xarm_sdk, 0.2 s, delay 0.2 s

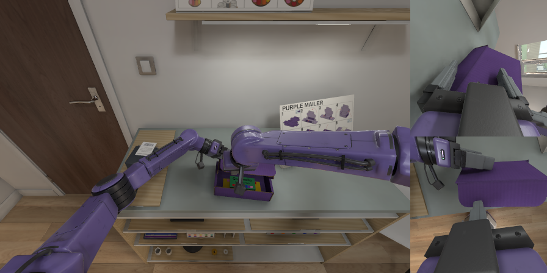R 509 13 1003, 36 10 -93, 27 -96 0, 0. L 646 20 910, 7 -91 -41, -49 -39 78, 94. Base. Head 14 41. Camera 132 20 1467, 74 19 -65, 24 -97 0
right.set_servo_cartesian([509.4, 12.7, 1003.1, 179.9, -22.1, 15.5])
right.set_gripper_position(0)
left.set_servo_cartesian([645.7, 20.3, 910.3, 117.4, -28.2, -9.2])
left.set_gripper_position(850)
base.move(0.0, 0.0, 0.0)
head.move(14.1, 40.5)

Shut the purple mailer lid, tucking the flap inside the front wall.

right.set_servo_cartesian([487.3, 10.5, 958.6, 179.9, -22.1, 15.8])
left.set_servo_cartesian([633.7, 22.0, 908.4, 118.0, -31.0, -9.4])
base.move(0.2, 0.0, 0.0)
